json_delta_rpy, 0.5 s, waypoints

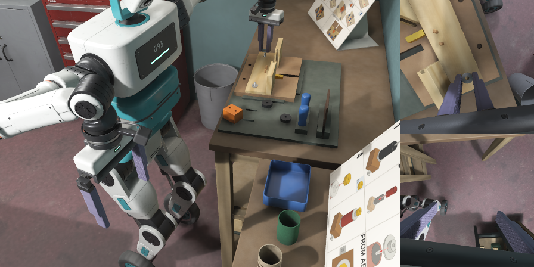R 346 -448 1101, 0 0 -100, 0 -100 0, 128. L 275 547 939, 0 -1 -100, -100 5 0, 22. Base. Camera 775 -795 1707, -41 64 -65, 87 48 -7

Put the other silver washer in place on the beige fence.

{"right": {"position": {"x": 0.2, "y": -0.3, "z": 0.2}}, "left": {"position": {"x": -2.9, "y": 11.7, "z": -8.1}, "rotation": {"roll": 0.7, "pitch": 0.1, "yaw": 0.0}, "grip": 0.01}, "base": {"forward": -0.1, "left": 0.0, "turn_left": 0.0}}
